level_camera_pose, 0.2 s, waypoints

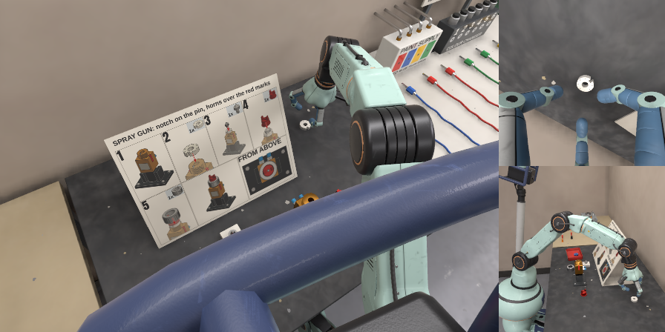R 199 708 699, -9 98 19, -78 5 -63, 53, tips 0 -39 141, 28 16 134, -28 16 133. Camera 772, 2 82 57, 100 -2 0
R550677425491598519422505437053t500500500i500500500m500500500

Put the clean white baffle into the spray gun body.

R550678425492598516419503441043t500509495i497498497m504498498
